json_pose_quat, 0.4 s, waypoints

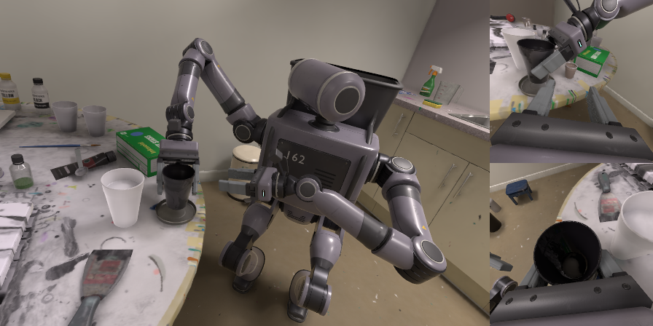R 458 -259 826, 63 45 -63, 60 -80 2, 71. L 355 -173 837, 11 -97 -22, -99 -11 0, 59. Camera 918 54 1218, -84 -28 -47, -40 90 16
{"right": {"position": [0.458, -0.259, 0.826], "rotation": [0.127, -0.856, -0.290, -0.408], "gripper": 0.071}, "left": {"position": [0.355, -0.173, 0.837], "rotation": [0.417, 0.584, -0.520, 0.464], "gripper": 0.059}}

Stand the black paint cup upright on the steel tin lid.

{"right": {"position": [0.458, -0.259, 0.801], "rotation": [0.128, -0.858, -0.285, -0.407], "gripper": 0.070}}
